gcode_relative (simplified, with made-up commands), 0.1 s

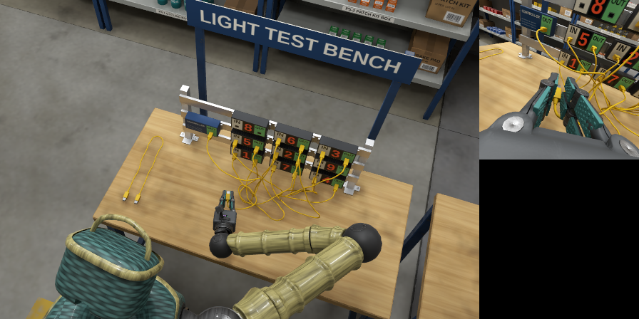R 670 -172 963, 95 3 -30, 3 -100 0, 15. Base. Camera -192 -264 2591, 54 4 -84, 11 -99 3

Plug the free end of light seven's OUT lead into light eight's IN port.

G91 G1 X15.0 Y2.5 Z22.0 A-0.2 B-0.5 C-2.1 S5.9
